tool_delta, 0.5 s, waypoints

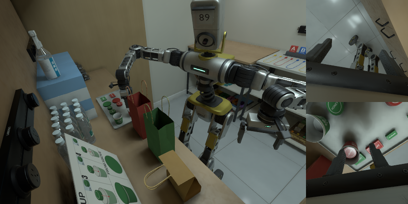R -219 588 842, 0 100 0, -5 0 100, 55. L 353 501 397, 0 100 0, -95 0 32, 110. Base. Camera 1574, -5 57 82, 100 9 0

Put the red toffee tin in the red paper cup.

R585606504499500532504 L500500500 B500500500
